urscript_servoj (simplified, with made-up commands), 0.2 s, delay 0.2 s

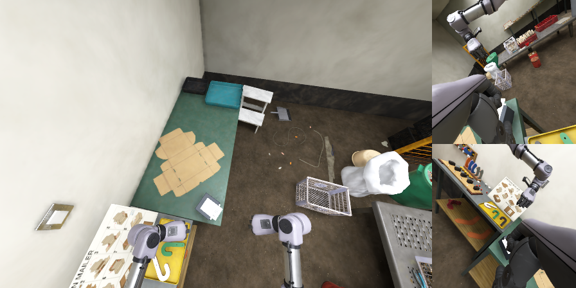R joints -23 6 124 47 -104 -89, 218 -183 244, -1 5 -100, -20 98 5, 11, tips 16 17 108, 22 42 63, 5 43 74, -11 40 66, -27 38 59. L joints -43 2 130 42 -79 -81, 145 162 224, 1 -6 -100, -21 98 -6, 10, tips 15 -18 108, 22 -41 63, 5 -43 74, -11 -40 66, -27 -38 59. Torso joints 748. Base. Head 8 62. Camera 224 9 1042, 46 7 -88, 14 -99 0
right: servoj([-0.3937, 0.1106, 2.1634, 0.8172, -1.8110, -1.5537])
right: rq_move(226)
right: set_thumb([0.016, 0.017, 0.108])
right: set_index([0.022, 0.042, 0.063])
right: set_middle([0.005, 0.043, 0.074])
right: set_ring([-0.011, 0.040, 0.066])
right: set_little([-0.027, 0.038, 0.059])
left: servoj([-0.7424, 0.0399, 2.2686, 0.7248, -1.3861, -1.4163])
left: rq_move(229)
left: set_thumb([0.015, -0.018, 0.108])
left: set_index([0.022, -0.041, 0.063])
left: set_middle([0.005, -0.043, 0.074])
left: set_ring([-0.011, -0.040, 0.066])
left: set_little([-0.027, -0.038, 0.059])
set_torso([0.748])
set_base([0.000, 0.000, 0.0000])
set_head([0.1399, 1.0820])

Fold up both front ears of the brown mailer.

right: servoj([-0.3898, 0.1095, 2.1614, 0.8174, -1.8134, -1.5529])
right: set_index([0.021, 0.042, 0.064])
right: set_ring([-0.011, 0.039, 0.066])
right: set_little([-0.027, 0.038, 0.060])
left: servoj([-0.7387, 0.0410, 2.2681, 0.7249, -1.3886, -1.4138])
left: set_thumb([0.015, -0.018, 0.109])
left: set_index([0.021, -0.042, 0.063])
left: set_ring([-0.011, -0.040, 0.065])
left: set_little([-0.027, -0.037, 0.059])
set_base([0.096, 0.009, 0.1598])
